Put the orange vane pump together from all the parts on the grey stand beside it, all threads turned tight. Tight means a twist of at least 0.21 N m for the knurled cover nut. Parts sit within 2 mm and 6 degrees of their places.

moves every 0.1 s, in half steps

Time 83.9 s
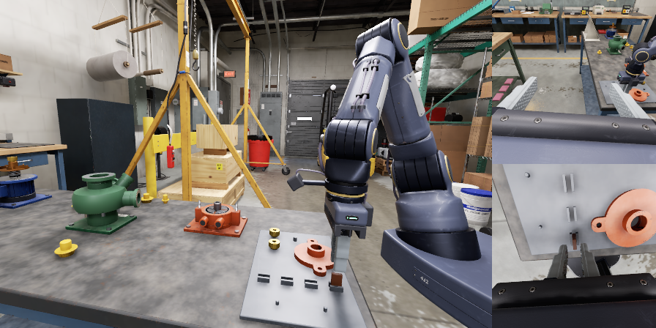C511 R544566349500600500518500598019e579455395 L599488265405524522524507597110e682457323

hold
hold
R501520502
R501536502498500501481
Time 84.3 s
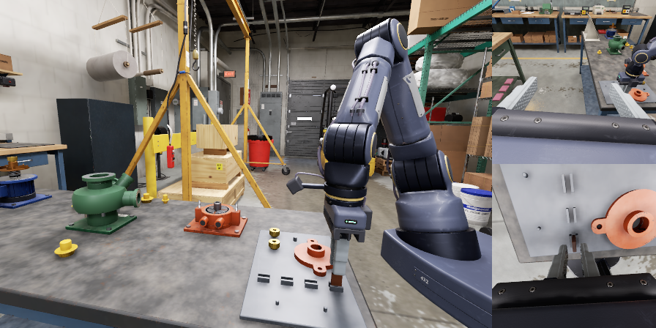C511 R544569349500600500518500598019e578455394 L599488265405524522524507597110e682457323

R501528502
hold
hold
hold
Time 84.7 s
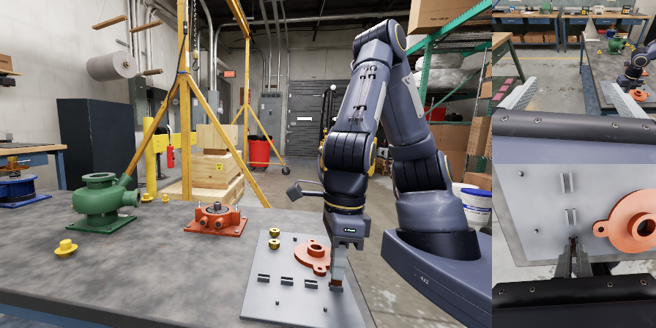C511 R544571349500600500518500598005e577456393 L599488265405524522524507597110e682457323

hold
hold
hold
R500470500
R496440505
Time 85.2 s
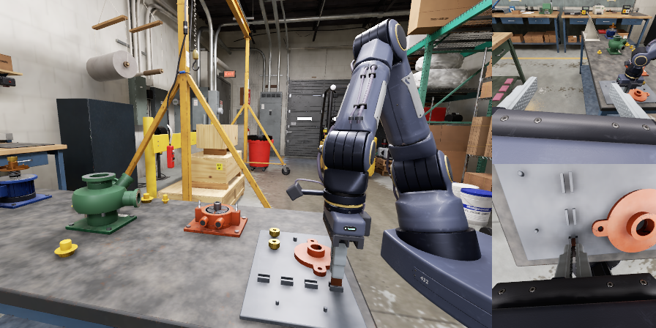C511 R544569349500600500519500598005e578456394 L599488265405524522524507597110e682457323

R480426525
R458430547
R436452569
R424476581
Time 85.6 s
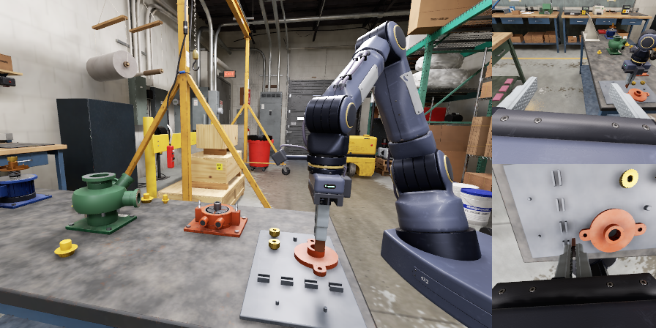C511 R535555358500600499518501598005e583453404 L599488265405524522524507597110e682457323

R420488586
R418488587
R418488587
R420488586
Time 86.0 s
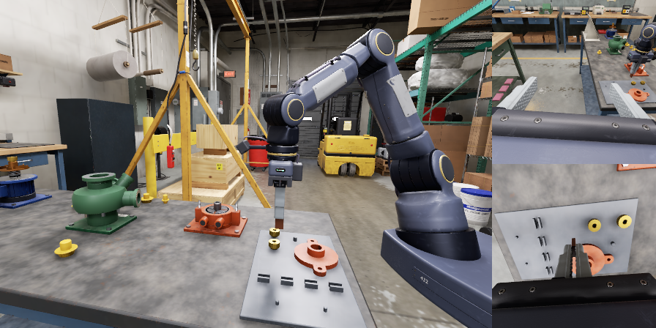C511 R518552376500600499518501598005e578456409 L599488265405524522524507597110e682457323

R418488587500502500500
R418488587
R420490586
R422490585
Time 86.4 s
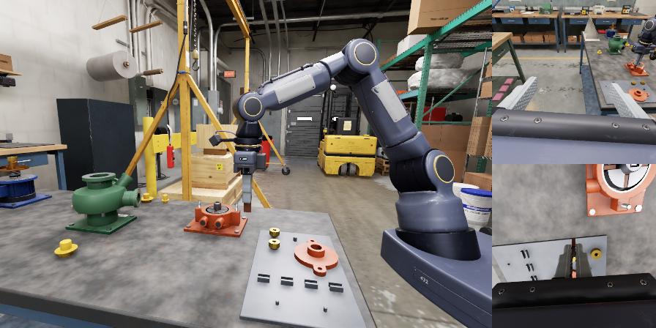C511 R500550395501600499519501598005e570461411 L599488265405524522524507597110e682457323

R420490586501502502500
R421494583
R420496586
R427500577
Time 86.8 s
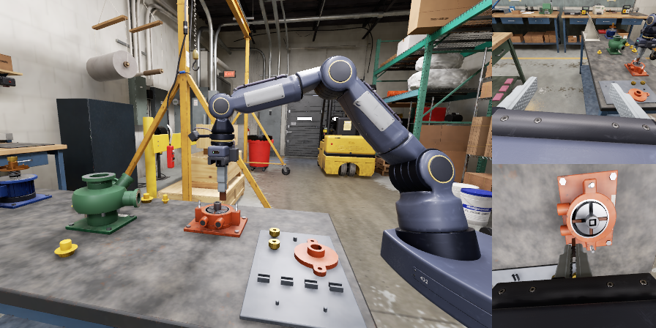C511 R482549414501600499520501598005e558471414 L599488265405524522524507597110e682457323

R443512561
R466524536
R487518517
R498504504
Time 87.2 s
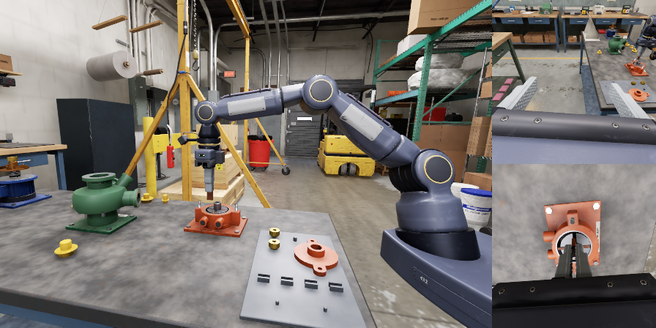C511 R474553423500600499520500598005e551481416 L598488265405524522524507597110e682457323

hold
hold
hold
hold
R503496498
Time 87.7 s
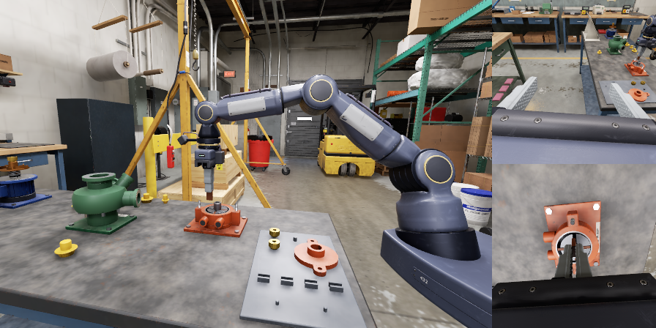C511 R474553423500600500520500598005e551481416 L598488265405524522524507597110e682457323

hold
hold
hold
R504520500
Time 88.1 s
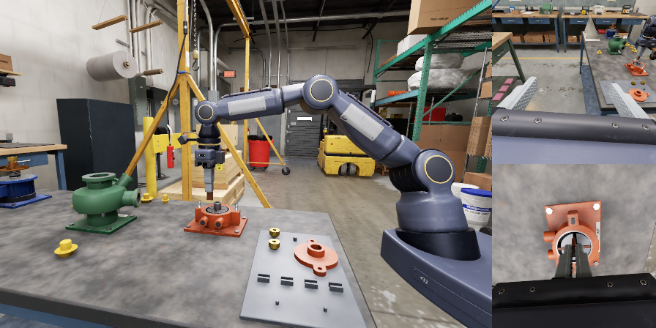C511 R474553423500600500520500598005e551481416 L598488265405524522524507597110e682457323

R506540499
R504542500
R503532501
R503532501
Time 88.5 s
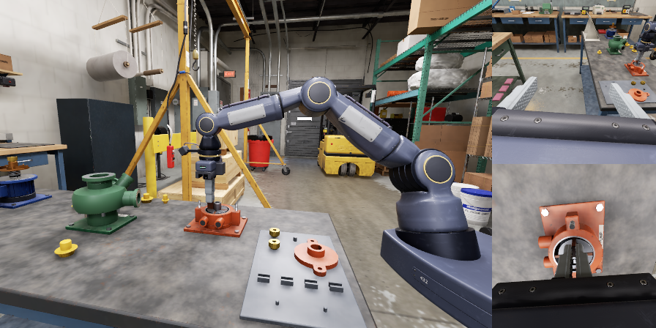C511 R474562423500600500520500598005e550482417 L598488265405524522524507597110e682457323

R504534500
R502522499
R502506499
hold
hold
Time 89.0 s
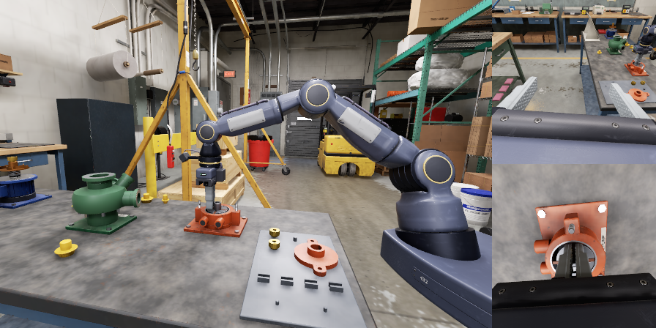C511 R474566423500600500520500598005e549483417 L599488265405524522524507597110e682457323

R502498499500500500511
hold
hold
hold
hold
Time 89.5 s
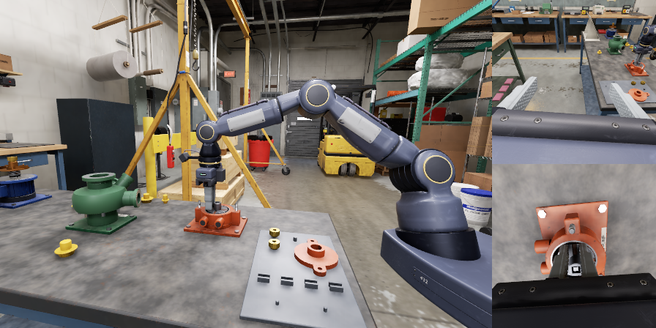C511 R474566423500600500520500598016e549484417 L598488265405524522524507597110e682457323

hold
hold
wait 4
R503466498502496499500
R505438497504486495494
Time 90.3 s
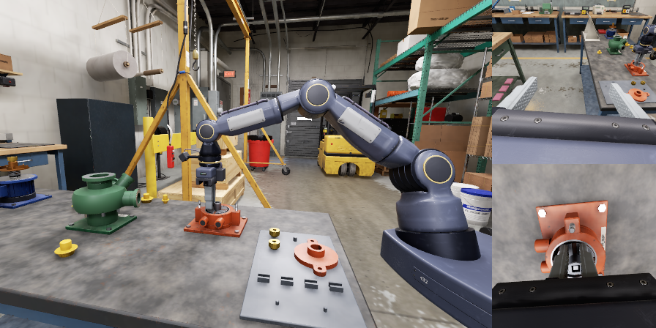C511 R474564422501600500519500598016e549483416 L598488265406524522524507597110e682457323

R509446492512462484500
R514472488517440474500
R513490483520428467500
R513494486520426467500
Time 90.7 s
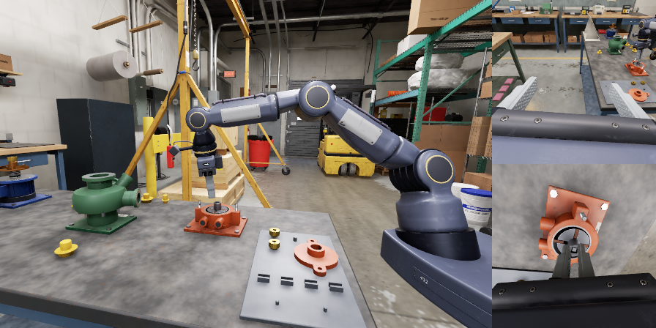C511 R476556420514598514480489597010e545487410 L598488265405524522524507597110e682457323

R511498487522426466500
R510496490521426469500
R509496488521426469500
R509496488521428469500
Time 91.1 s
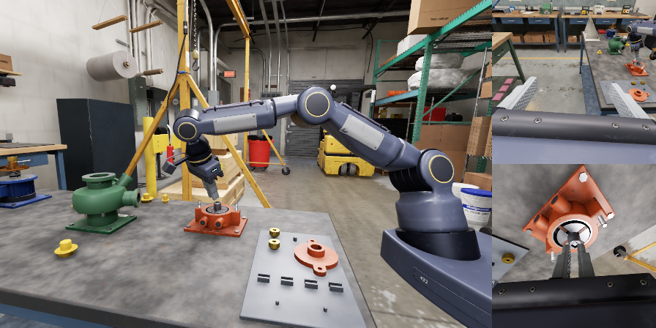C511 R478556418522589540428487568010e542491401 L599488265405524522524507597110e682457323

R506500487521428469500
R505506488518432471500
R502524492513452479500
R502540496509470488500
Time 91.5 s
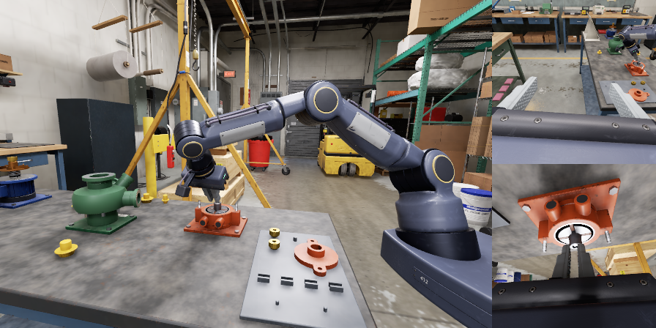C511 R479558415515578560404498527010e543489394 L599488265405524522524507597110e682457323

R502532499504486495500
hold
R502498499500500500500
hold
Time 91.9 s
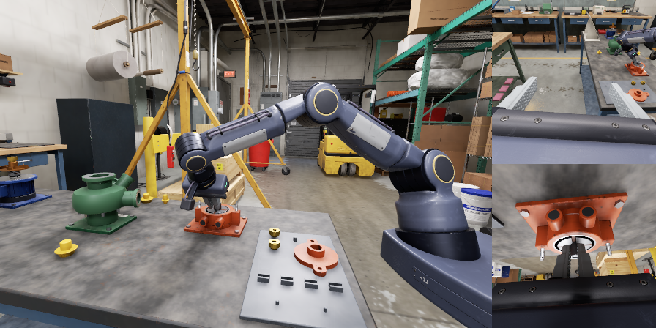C511 R479562415513576563402500520010e543490393 L599488265405524522524507597110e682457323

R503500501
R501504502
R501510502
R501514502
